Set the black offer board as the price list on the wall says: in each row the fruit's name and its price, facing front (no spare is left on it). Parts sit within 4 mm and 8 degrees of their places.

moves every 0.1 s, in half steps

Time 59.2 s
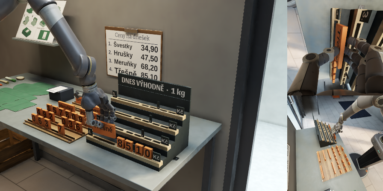C520 R452634534517598514556479580008t500500670i530539678m500530679r470537678e381494551

R498520501
R500504500501500497500e502502504
Re497500503
hold
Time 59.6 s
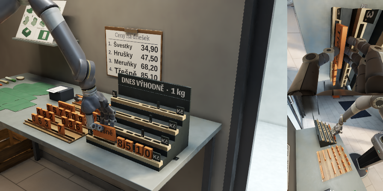C520 R452638534518597515556478580008t500500670i530539678m500530679r470537678e382495551

R500502500
R500510500497502499500
R498518501497502497500
R499520503
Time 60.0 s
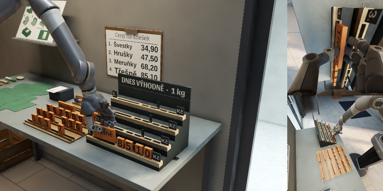C520 R452640534519597513556478580008t500500670i530539678m500530679r470537678e382496552

R498518501
R495510503
R490504507501500502500
R496502506505500506500
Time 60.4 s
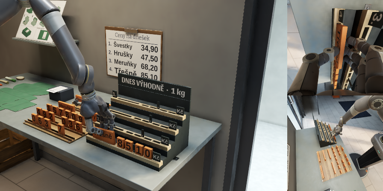C520 R452643535519597513556478580008t500500670i530539678m500530679r470537678e383498552

R504506498510500511500
R506514493
R503518497500500500500
hold
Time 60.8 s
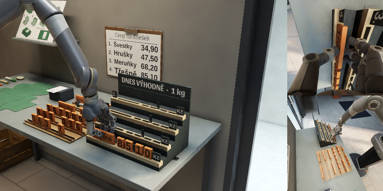C520 R452646535514598517558478579008t500500670i530539678m500530679r470537678e386501550

R498502501
Rt500500499
Rt500500498
Rt500495502m500502500
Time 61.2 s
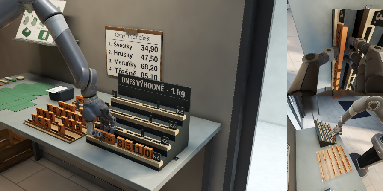C520 R452646535515598516557478579008t500499670i530539678m500530679r470537678e387501550

Rt500494503
Rm500503500
Rt500498502m500503500
hold
Rm500502499
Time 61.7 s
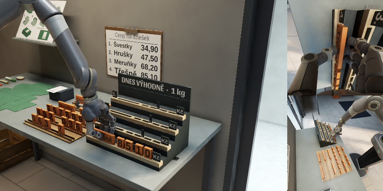C520 R452646535515598516557478579017t500494673i530539678m500534679r470537678e387501550

Rm500502499
hold
Rt500499500m500502500
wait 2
R500484500
R497468503
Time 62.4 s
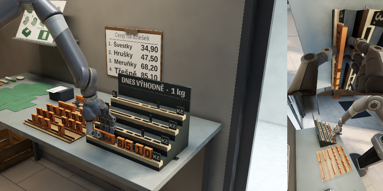C520 R452645535515598516557478579019t500493673i530539678m500536678r470537678e386500550

R481460516
R461462531
R443470548498500501500e447462529
R428480560e443464535
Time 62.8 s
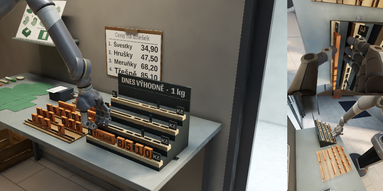C520 R444637541515598516558478579020t500493673i530539678m500536678r470537678e377492553

R422488565496498502500
R422492565
R422496565
R422496565499500503500
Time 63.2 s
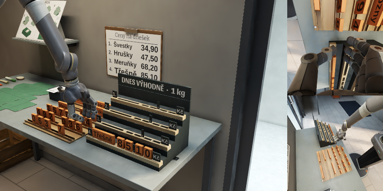C520 R429635554514598515557480580020t500493673i530539678m500536678r470537678e364484559

R422494565496500502500e438482533
R422496565e436484534
R420498566498500501500
R424502564499500503500
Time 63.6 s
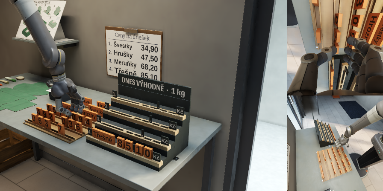C520 R411634568514598513557481580020t500493673i530539678m500536678r470537678e350480565

R435510554
R449520543
R470528525
R489530510
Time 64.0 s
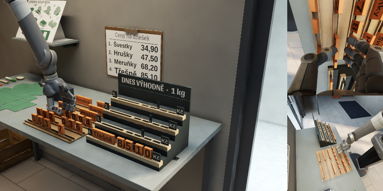C520 R397638580513598512557482580020t500493673i530539678m500536678r470537678e346480569

R498518501
R500506500
R500500500500500500500
hold
